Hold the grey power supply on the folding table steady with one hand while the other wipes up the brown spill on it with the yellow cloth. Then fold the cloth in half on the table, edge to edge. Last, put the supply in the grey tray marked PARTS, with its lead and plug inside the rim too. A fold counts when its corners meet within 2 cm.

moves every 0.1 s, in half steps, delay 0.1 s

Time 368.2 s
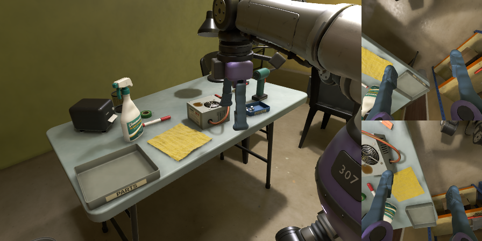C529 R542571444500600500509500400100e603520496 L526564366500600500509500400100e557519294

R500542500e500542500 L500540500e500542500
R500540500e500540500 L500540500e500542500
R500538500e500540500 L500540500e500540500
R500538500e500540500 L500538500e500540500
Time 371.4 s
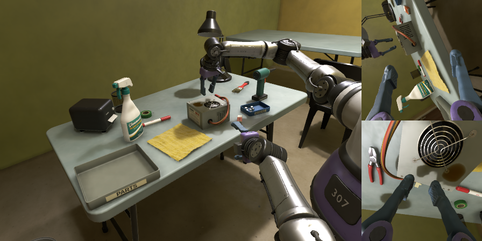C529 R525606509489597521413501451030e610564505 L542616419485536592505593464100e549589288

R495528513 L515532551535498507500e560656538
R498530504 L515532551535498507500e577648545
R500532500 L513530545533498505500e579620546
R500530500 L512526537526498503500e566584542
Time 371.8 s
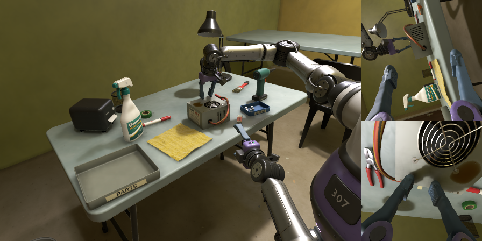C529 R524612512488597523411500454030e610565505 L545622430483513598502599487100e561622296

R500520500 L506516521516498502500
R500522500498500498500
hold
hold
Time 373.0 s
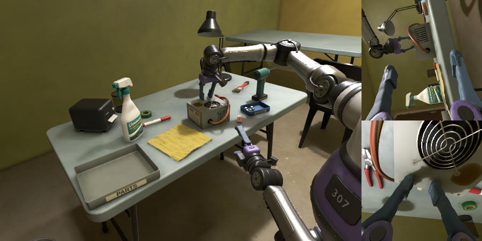C529 R524613512487596524411500454030e610565505 L546625434482500598500600500100e570633302

R497522468498484498500
R498522456498480498500
R499522452498478498500
R507522451498480496500
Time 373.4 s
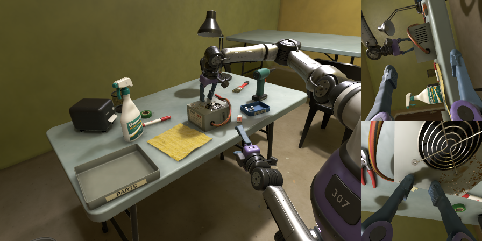C529 R523613506484596523417500445030e611564505 L546625434482500598500600500100e570633302

R513522452498486496500
R522522456
R528522457498496498500
R530522459
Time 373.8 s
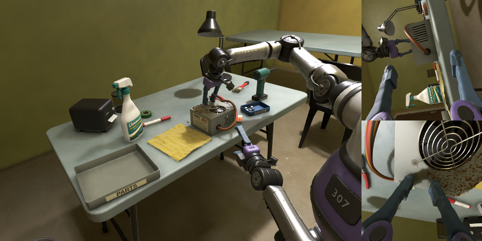C529 R526613497483596522421500438030e613560504 L546625434482500598500600500100e570633302

R532522459
R532522459
R532522459
R532522459496498496500
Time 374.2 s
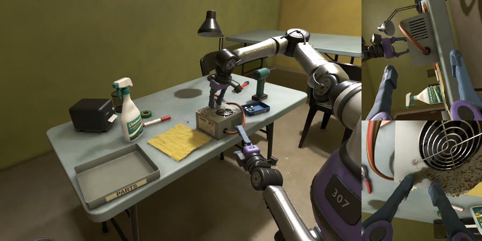C529 R532613488482596522422500438030e617554503 L546625434482500598500600500100e570633302

R532522461
R530522461498498496500
R529522465
R520522476
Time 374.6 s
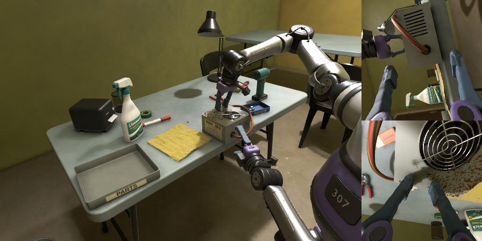C529 R538613480482596521422500437030e620551502 L546625434482500598500600500100e570633302

hold
hold
hold
R504504498 L495502513
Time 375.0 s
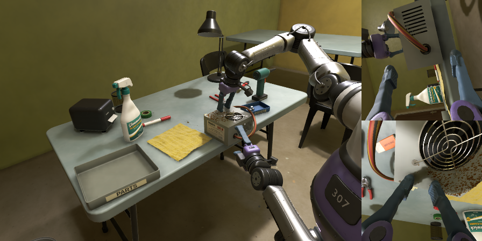C529 R540613479482596521422500437030e621550501 L546625434482500598500600500100e570633302

R504486498 L490502525
R496466500 L489500529e499494530
R488456501498502500500 L491500527e503496530
R474474503490508497500 L491502527e501492530
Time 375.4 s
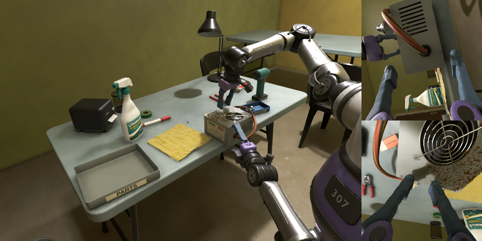C529 R540610479483597520422500437030e621550501 L544625439482500598500600500100e569632306

R458494506481516494500 L491502529e499490528
R450504507479520492500 L491502527
R448508507479520492500e442526502 L490500523
R447510509479522492500e451480489 L495500515
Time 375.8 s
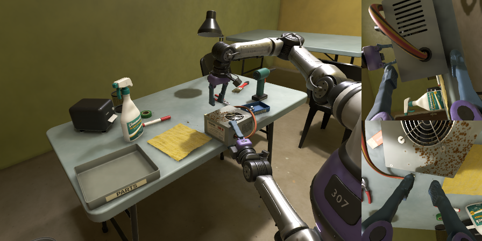C529 R530607480490599508415496447030e612558503 L542625446482500598500600500100e569630312

R442508508477522492500 L499500506
R438508506477522492500
R437510508477524494500
R437514508477524494500
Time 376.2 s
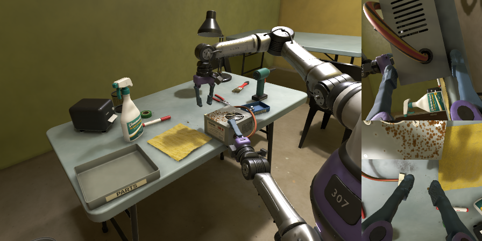C529 R518609482497600492407495464030e600551499 L542625447482500598500600500100e568628314

R438518506475522494500
R440528506475522494500
R440538506477524494500
R440546506477524492500
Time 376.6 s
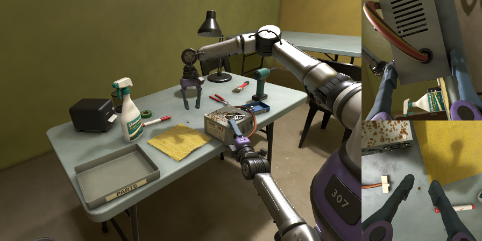C529 R504614483500597474402495482030e585549493 L542625447482500598500600500100e568628314

R442550506477522492500
R450548505479520494500
R460538502484516498500
R476522500492510499500
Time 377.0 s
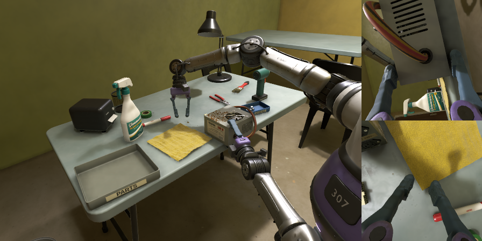C529 R493624484500591458400500498030e569556486 L541625447482500598500600500100e568628314

hold
hold
hold
hold
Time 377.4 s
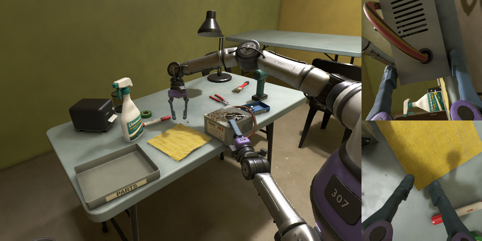C529 R491626484499590456400500501030e566560484 L542625447482500598500600500100e568628314

R500502500
hold
L502500498
hold
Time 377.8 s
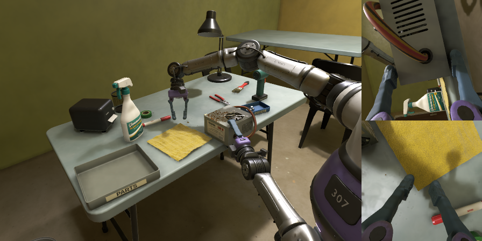C529 R491626484499590456400500501030e566560485 L542625447482500598500600500100e568628314

hold
R500512500500500500494 L500500500500500500460
R500522498 L500500500500500500460
R500528498 L500500500500500500460
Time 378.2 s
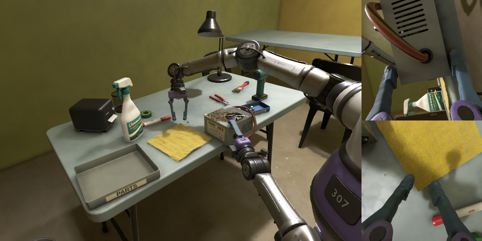C529 R491628484499590457400500501030e566560485 L542625447482500598500600500094e568629314

R500528498500498500500e485502489 L500500502500500500490
R498528496e478494480 L500500502500500500490
R498524498e480494482 L500500500500500500490
R500516500e487496489
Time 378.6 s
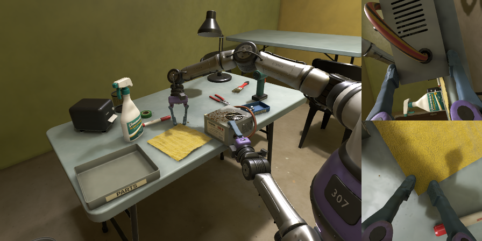C529 R490634484500590456400500500024e563561482 L542626447482500598500600500089e569629314

hold
hold
hold
hold
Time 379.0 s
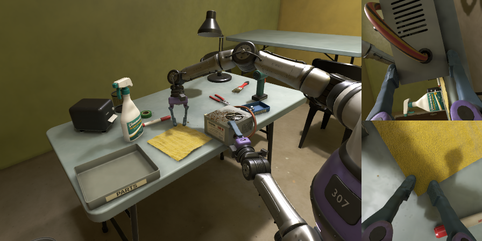C529 R490634484500590456400500501024e562560481 L542626447482500598500600500089e569629314

R500508502500500500490
R500508502500500500490
R500508500500500500490
R502506500500500500493
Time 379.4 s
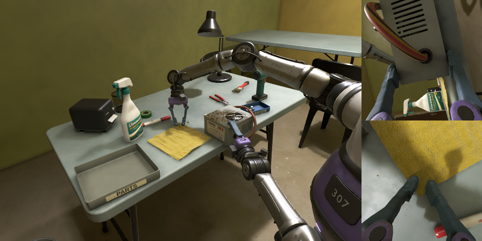C529 R490634484500590456400500501014e561560481 L542626447482500598500600500089e569629314

R502506500500498500493
R500506500500498500493
R500506500500500500500
R500504500500500500495
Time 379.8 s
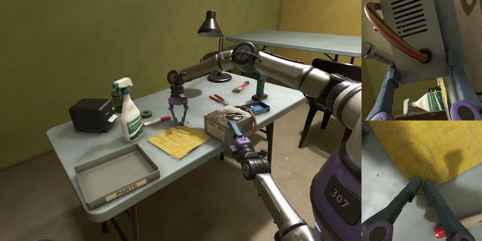C529 R490635484500590456400500500004e561560481 L542626447482500598500600500089e569629314

hold
hold
hold
hold
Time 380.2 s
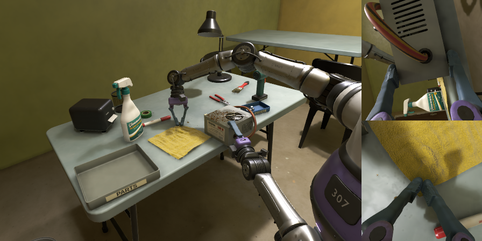C529 R490635484500590456400500500000e561560481 L542626447482500598500600500089e569629314

hold
hold
R502494500
R502478500
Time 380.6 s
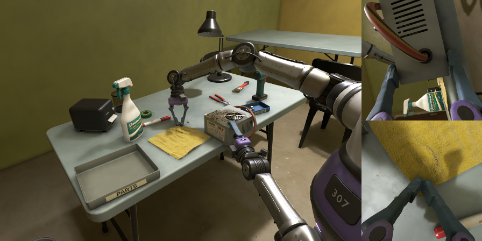C529 R490635484500590456400500500000e561560481 L542626447482500598500600500089e569629314

R502464498
R501456494500498500500
R504448483500494500500
R509436469500486500500
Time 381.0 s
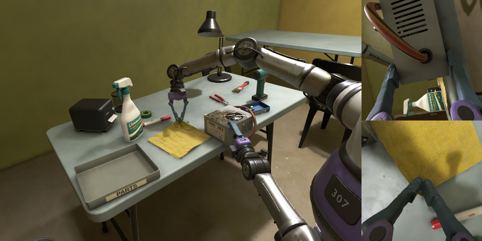C529 R491627483500590456400500499000e563556481 L542626447482500598500600500089e569629314

R512424459500482500500
R514420456500480500500
R517422454500478498500
R521426452500478498500
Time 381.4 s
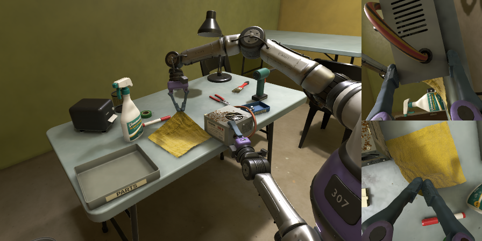C529 R494610474506590457401499485000e567547480 L542626447482500598500600500089e568629314

R529432447500478500500
R539440444498478500500
R548450441498478498500
R556462438500480498500
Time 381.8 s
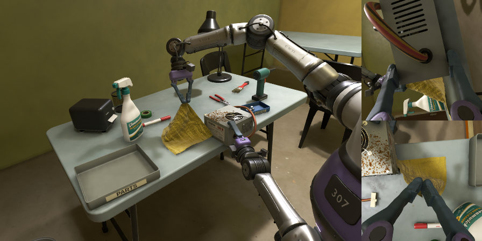C529 R500597464512590458404499471000e572537479 L542626447482500598500600500089e568629314

R560468438500480500500
R562470437498478500500
R556472442498480498500
R547476451500484498500
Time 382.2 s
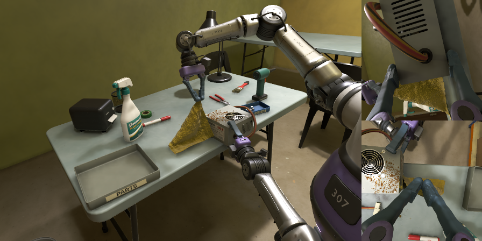C529 R514589448520590461411499454000e581530480 L542626447482500598500600500089e568628314

R531484467500490498500
R513494485
R502500498498498500500
R500500500
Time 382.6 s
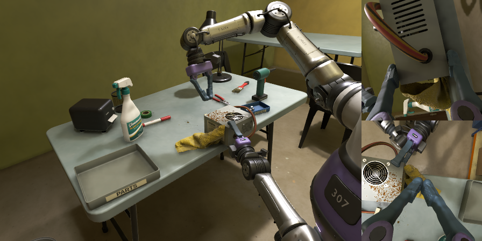C529 R520586442523590463414500448000e585528480 L542626447482500598500600500089e569629314

R500500500500500500500
hold
hold
hold
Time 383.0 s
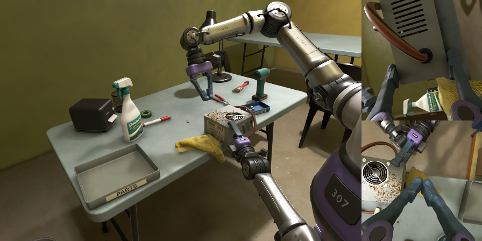C529 R520586442522590463414500448000e585528480 L542626447482500598500600500089e568629314

hold
hold
hold
R492512499506510499533
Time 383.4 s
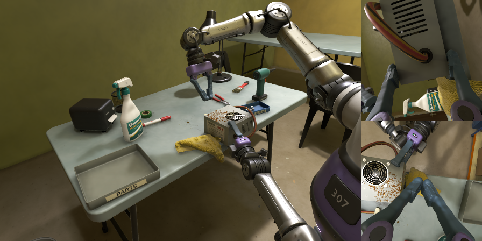C529 R520586442523590463414500448000e585528480 L542626447482501598500600499089e568629314

R481526496512520501500
R473538495516526500500e485496487
R471542495518530500500e481502490
R469542495518532500500e479508492
